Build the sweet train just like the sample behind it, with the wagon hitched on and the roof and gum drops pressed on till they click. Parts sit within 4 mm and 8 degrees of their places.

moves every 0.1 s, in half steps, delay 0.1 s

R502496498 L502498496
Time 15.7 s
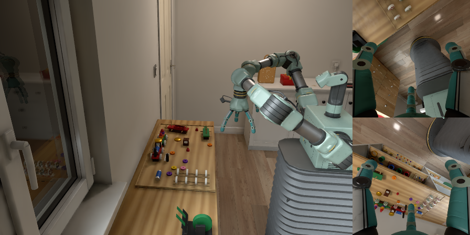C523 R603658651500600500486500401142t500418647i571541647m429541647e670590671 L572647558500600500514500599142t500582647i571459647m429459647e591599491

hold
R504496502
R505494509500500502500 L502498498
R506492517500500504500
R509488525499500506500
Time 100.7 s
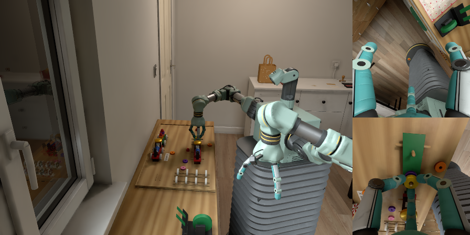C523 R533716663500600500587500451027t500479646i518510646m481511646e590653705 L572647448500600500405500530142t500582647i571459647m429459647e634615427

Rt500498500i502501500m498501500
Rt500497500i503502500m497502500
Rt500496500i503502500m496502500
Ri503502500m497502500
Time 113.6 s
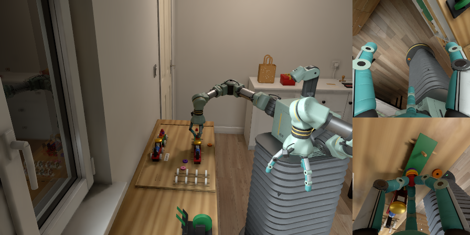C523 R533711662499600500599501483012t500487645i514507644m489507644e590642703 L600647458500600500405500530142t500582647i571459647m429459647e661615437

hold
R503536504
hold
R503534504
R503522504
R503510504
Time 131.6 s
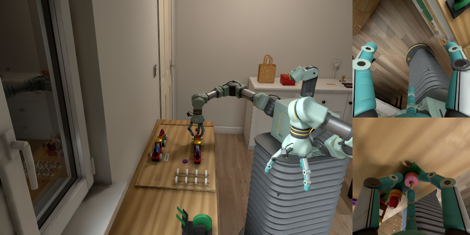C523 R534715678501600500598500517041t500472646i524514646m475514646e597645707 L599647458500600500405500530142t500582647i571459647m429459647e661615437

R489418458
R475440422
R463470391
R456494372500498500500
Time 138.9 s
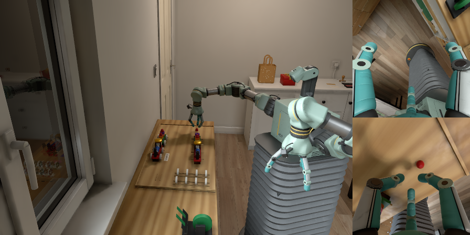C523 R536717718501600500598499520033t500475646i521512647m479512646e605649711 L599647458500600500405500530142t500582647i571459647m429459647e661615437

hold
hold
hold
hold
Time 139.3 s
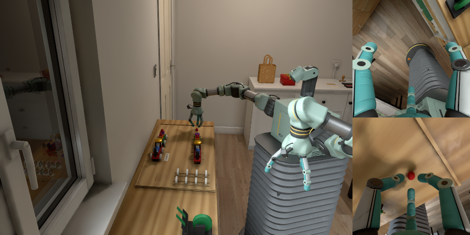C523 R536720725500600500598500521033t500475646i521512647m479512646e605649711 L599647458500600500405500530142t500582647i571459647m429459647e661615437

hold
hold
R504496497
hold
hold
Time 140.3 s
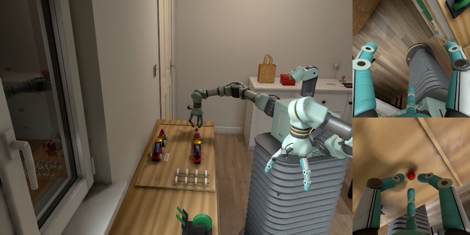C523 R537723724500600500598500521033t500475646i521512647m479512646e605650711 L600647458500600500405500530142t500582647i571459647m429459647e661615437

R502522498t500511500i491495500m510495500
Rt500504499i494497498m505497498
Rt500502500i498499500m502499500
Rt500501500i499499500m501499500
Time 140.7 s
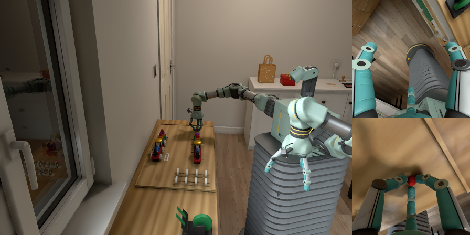C523 R537728724500600499598500521019t500483646i515509646m485509646e604650711 L599647458500600500405500530142t500582647i571459647m429459647e661615437

Rt500508498i492495497m508495497
R502492498t500502500i498499500m502499500
R502472496t500502499i497498498m503499499
R502448486t500508496i490494494m510495495
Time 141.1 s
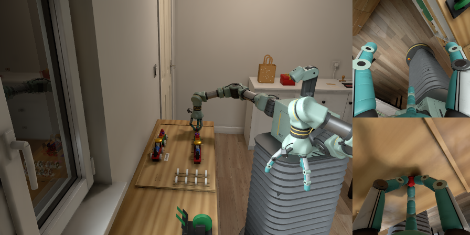C523 R537727724500600499598500521016t500484646i513508646m486508646e604650711 L599647458500600500405500530142t500582647i571459647m429459647e661615437

R498434451500502500500t500514493i482490489m517490490
R497434413t500514493i482490489m518490489
R494438384m517490489
R495442376500502500500
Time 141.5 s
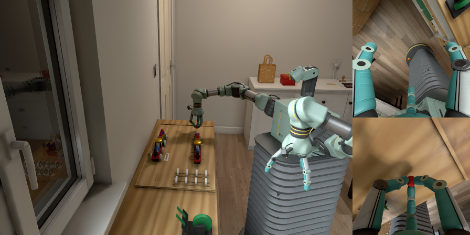C523 R536718717500600499598500520012t500485646i512507645m488507645e606649712 L600647458500600500405500530142t500582647i571459647m429459647e661615437

R494442374500504500500
R493444376e470476484
R493444376e460468479
R496452385500502500500
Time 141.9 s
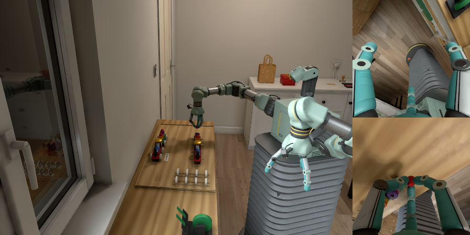C523 R535709694500600500598500518012t500485646i512507645m488507645e604647711 L599647458500600500405500530142t500582647i571459647m429459647e661614437

R498486415
R500518452
R502528482
R502516496498500500500
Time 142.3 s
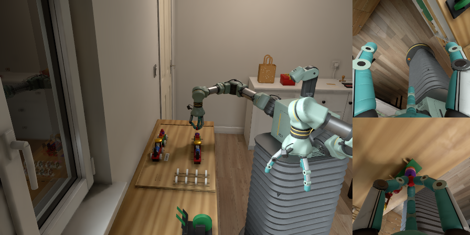C523 R534706678500600501598500518012t500485646i512507645m488507645e598644707 L599647458500600500405500530142t500582647i571459647m429459647e661615437

hold
hold
hold
hold
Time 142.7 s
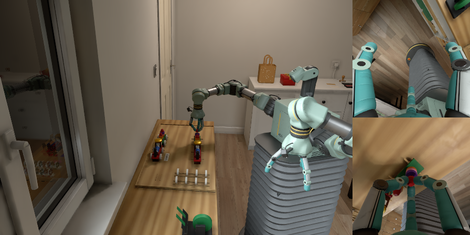C523 R534707677500600500598500518012t500485646i512507645m488507645e598644708 L600647458500600500405500530142t500582647i571459647m429459647e661615437

hold
R502498502
Ri484490490
R502498502
hold
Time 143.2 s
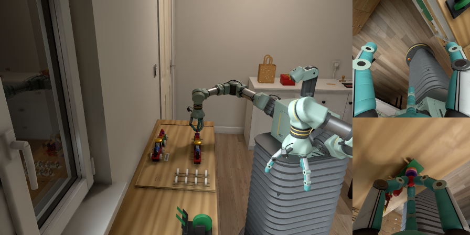C523 R534707678500600500598500518012t500485646i512507645m488507645e598644708 L599647458500600500405500530142t500582647i571459647m429459647e661615437

hold
R502504498
R504508499
R504512499
R504514499
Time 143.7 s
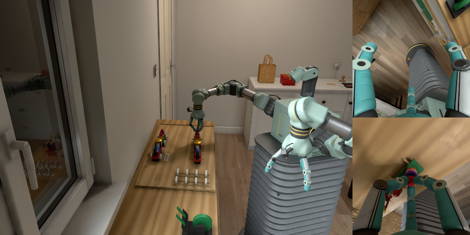C523 R534709678500600500598500518012t500485646i512507645m488507645e598644708 L599647458500600500405500530142t500582647i571459647m429459647e661615437

R502518500
R502524500
R502526500t500514493m516489490
R502532500
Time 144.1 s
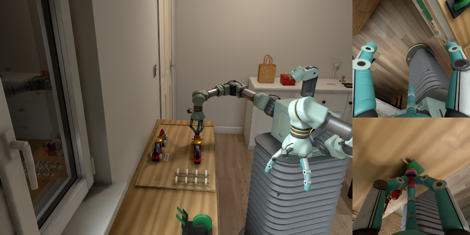C523 R534711678500600500598500518012t500485645i512507645m488507645e598645708 L600647458500600500405500530142t500582647i571459647m429459647e661615437

R502534502t500513493i482490489m516490490
R502538502
hold
hold
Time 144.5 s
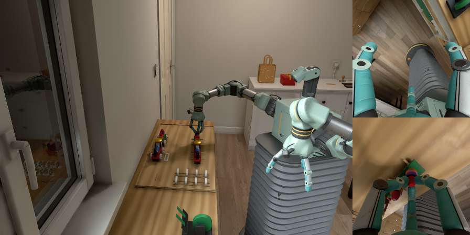C523 R534711677499600500598501517012t500486645i513508645m489508643e597645707 L600647457500600500405500530142t500582647i571459647m429459647e661615437

hold
R503532504
R503522504
R503508504
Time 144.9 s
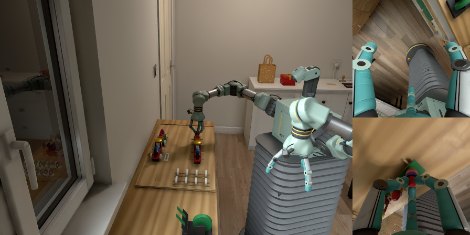C523 R534711677499600500598501517012t500487644i514508644m489509643e597645707 L600647457500600500405500530142t500582647i571459647m429459647e661614437

R504500502
R504494502
R504490502
R502486500
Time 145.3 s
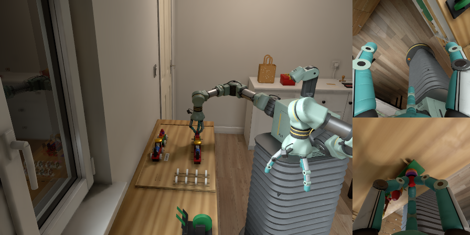C523 R534711677500600500598500518012t500486645i513507645m489508644e597645707 L599647458500600500405500530142t500582647i571459647m429459647e661615437

hold
hold
hold
hold
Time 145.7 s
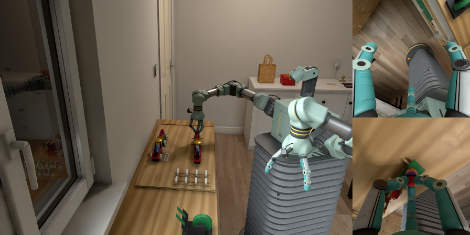C523 R534710677500600500598500518012t500486645i512507645m488508645e598645708 L600647458500600500405500530142t500582647i571459647m429459647e662615437

R502500500
R502504500t500510495i487493493m513493493
R504504500t500504499i495497498m504497498
Rt500499500i501500500m499500500
R502498500t500498500i501501500m498501500
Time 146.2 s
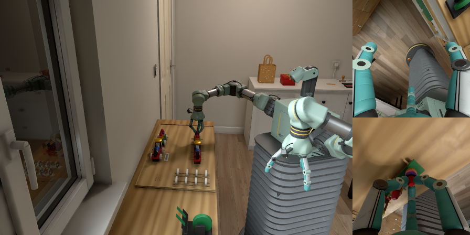C523 R534711678500600500598500518013t500485645i513507646m488508645e598645708 L599647458500600500405500530142t500582647i571459647m429459647e661615437

Rt500497499i502502499m497501499
Rt500496500i503502500m496502500
Rt500494500i506504500m494503501
Rt500495501i505503501
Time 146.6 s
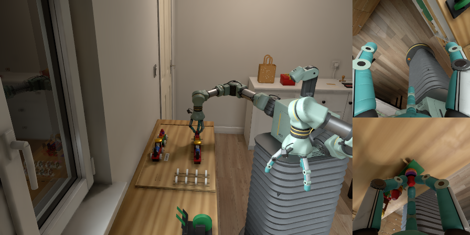C523 R534711678500600500598500518020t500482645i515508645m485509644e598645708 L599647458500600500405500530142t500582647i571459647m429459647e661615437

Rm496502502
Rt500498501i502501501m497501501
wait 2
R502490498i501501500
R502466498
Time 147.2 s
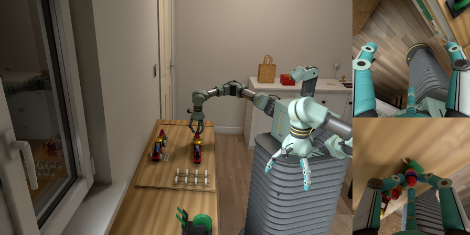C523 R534711678500600500598500518032t500476647i521512647m479512646e598645708 L599647458500600500405500530142t500582647i571459647m429459647e661615437

R503440488500496500500t500496500i504502500m496502500
R506442448500488502500t500488500i511506500m489506500
R512460403501478504500i510506500
R517484367501472504500t500492500m493504500
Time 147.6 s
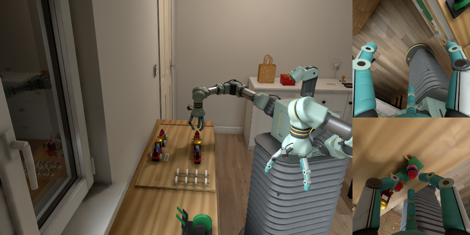C523 R534703675500600500598500520041t500471647i525514647m475514646e597643707 L599647458500600500405500530142t500582647i571459647m429459647e661615437

R516494353501470506500e439472458
R517502349501468506500
R517502349501468506500
R519502349501466504500
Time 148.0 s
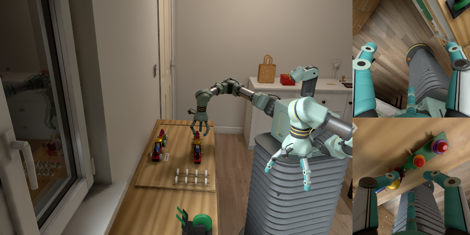C523 R536702650496600501593503538057t500464647i532518647m469518647e587639701 L599647458500600500405500530142t500582647i571459647m429459647e661615437

R517502349501468506500
R517502349501468506500
R517504351501468506500
R517502351501466504500
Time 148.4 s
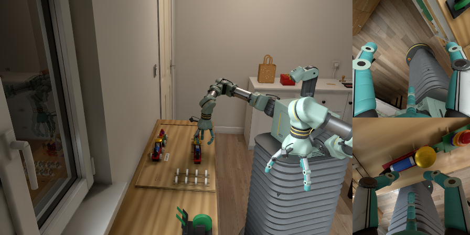C523 R539703623492600502583505556057t500463647i532518647m469518647e572635686 L599647458500600500405500530142t500582647i571459647m429459647e661615437

R519502351501466504500
R519502351503468506500e434484365
R518506355503470506500
R515528379501474504500
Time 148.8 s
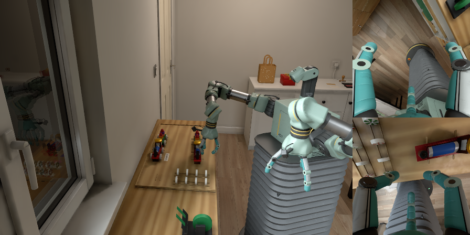C523 R542703596489599502569506572057t500463647i532518647m469518647e558633663 L599647458500600500405500530142t500582647i571459647m429459647e662615437

R511554411502480502500
R506572452500488502500
R502572484
R500550500
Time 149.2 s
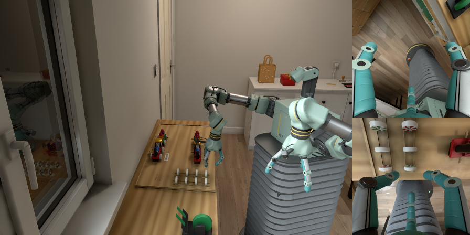C523 R544712577487599502559506581057t500463647i532518647m469518647e551637645 L600647457500600500405500530142t500582647i571459647m429459647e662615437

R501522504
hold
hold
hold
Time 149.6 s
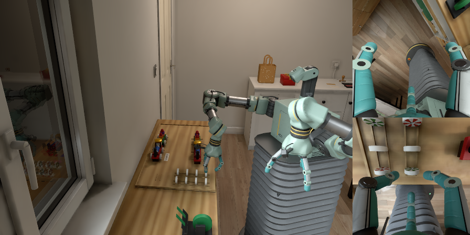C523 R544718577487599502559507581057t500463647i532518647m469518647e551641644 L600647458500600500405500530142t500582647i571459647m429459647e662615437

hold
hold
R501498504
R501498506
hold
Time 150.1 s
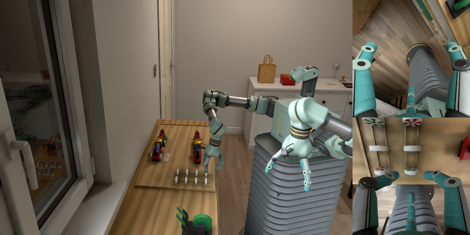C523 R544718577487599501559507581057t500463647i532518647m469518647e551641644 L600647458500600500405500530142t500582647i571459647m429459647e662615437

hold
R500498502
hold
hold
